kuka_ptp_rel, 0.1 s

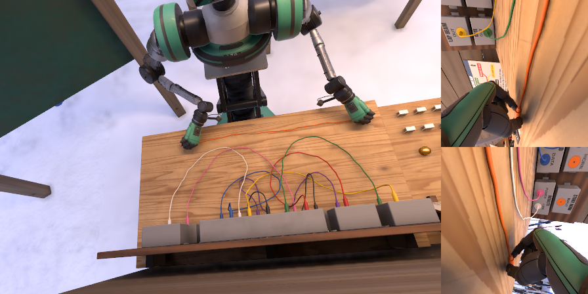R joints -16 40 -36 129 -44 -93 29, 303 -299 12, 2 -79 -61, 100 2 1, 4, tips 15 33 124, 15 61 125, 6 43 74, -10 40 66, -21 39 59. L joints -37 24 22 121 -20 -45 1, 306 537 12, 1 78 -63, -100 0 -1, 4, tips 14 -33 124, 15 -61 126, 6 -44 74, -10 -40 66, -22 -39 60. Torso joints 291. Base. Camera 750 26 1021, -37 -14 -92, 8 98 -18

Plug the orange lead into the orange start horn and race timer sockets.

R: GRIP(0.0)
R: SET_thumb({thumb_x 0.5, thumb_y 4.4, thumb_z -1.4})
R: SET_index({index_x 1.1, index_y -4.4, index_z -1.5})
R: SET_little({little_x 0.3, little_y 0.0, little_z -1.5})
L: GRIP(0.0)
L: SET_thumb({thumb_x 0.1, thumb_y 1.2, thumb_z 0.1})
L: SET_index({index_x 0.3, index_y 1.7, index_z 0.3})
